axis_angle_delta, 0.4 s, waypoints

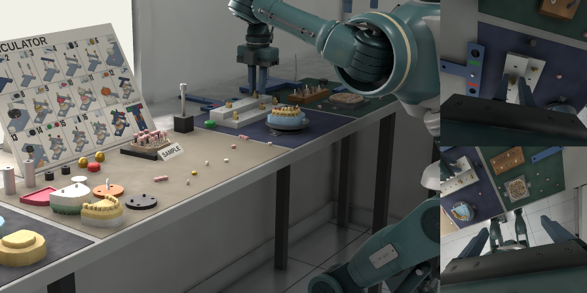R 325 -135 291, 0 0 -100, 0 -100 0, 110. L 524 56 59, 0 0 -100, -99 -14 0, 21. Base. Camera -822 1534 553, 67 -67 -31, -70 -71 0

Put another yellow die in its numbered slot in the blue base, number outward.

left position: 0.0 0.0 -1.0; rotation: -0.25 -0.85 0.47 0.3
base: 0.0 0.0 0.0
